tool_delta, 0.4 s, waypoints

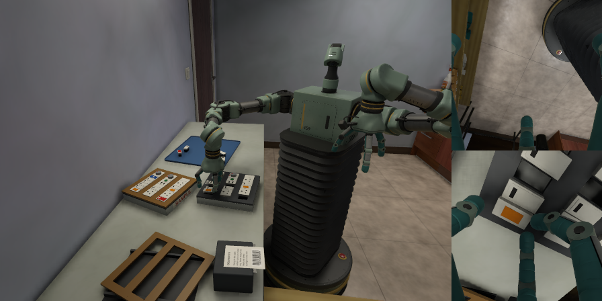R -61 586 877, -3 100 2, 97 3 -25, 42, tips 0 -58 147, 13 6 146, -12 7 146. L 428 363 715, 0 100 0, -70 0 72, 142, tips 0 82 147, 71 -41 147, -71 -41 147. Base. Camera 658, -1 43 90, 100 1 0

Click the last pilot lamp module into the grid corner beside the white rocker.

R501488498497499500499t500500500i498501500m500499500 L500500500 B500500500
